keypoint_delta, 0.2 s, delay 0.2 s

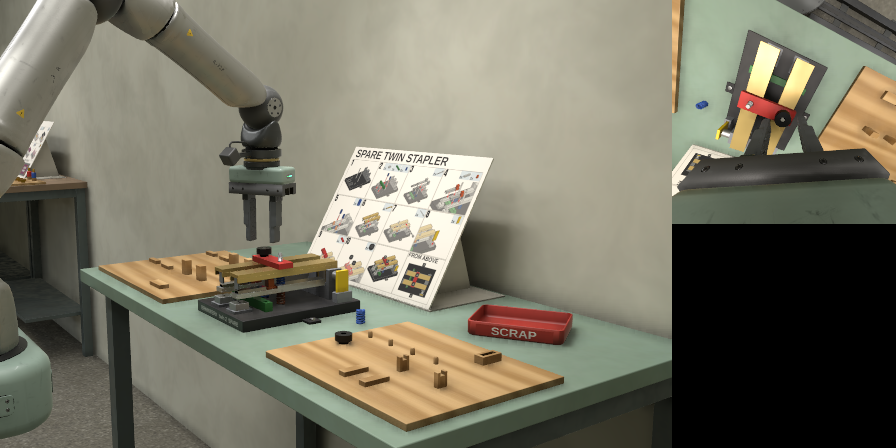R -130 239 1384, 0 100 0, -89 0 46, 38. Base. Camera 373, 0 16 99, 100 0 0

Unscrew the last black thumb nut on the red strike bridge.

R501509499499500501499500501
